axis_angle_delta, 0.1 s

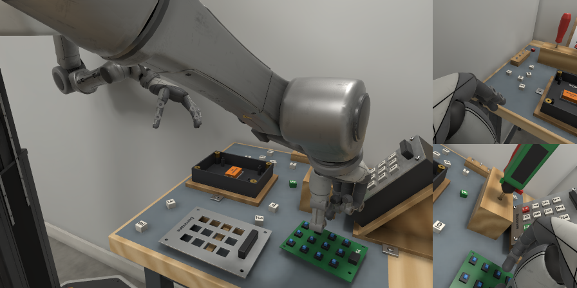R 602 -381 941, -2 0 -100, 80 60 -2, 9, tips 17 32 122, 18 67 124, 7 47 80, -11 44 71. L 377 74 980, 5 -59 -81, -98 -17 6, 104, tips 9 10 133, 25 -112 135, 6 -113 135, -11 -113 131. Base. Camera 361 -742 1230, 15 92 -36, 99 -16 1

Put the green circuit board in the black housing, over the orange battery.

right position: 0.2 -0.6 -1.1; rotation: -0.20 0.00 0.98 2.0; gripper: 0.6; thumb: 0.0 0.4 -0.1; index: 0.0 -0.5 -0.2; middle: 0.0 0.0 -0.1; ring: 0.0 0.0 0.0
left position: 0.0 0.0 0.0; rotation: -0.88 0.20 -0.42 0.1; thumb: 0.0 0.0 0.0; middle: 0.0 0.0 0.0
base: 0.0 0.0 0.0
